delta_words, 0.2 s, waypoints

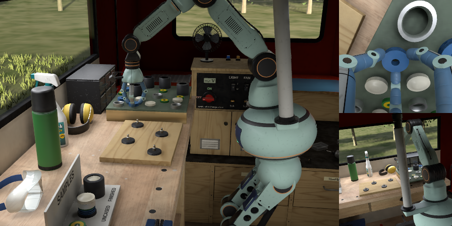R -153 534 1673, 0 100 0, 5 0 100, 38, tips 0 -27 147, 24 14 146, -24 14 146. Base. Camera 609, 0 33 94, 100 0 0

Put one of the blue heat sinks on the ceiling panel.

R right 0 close 16t500509497i489493495m511493495 B500500500
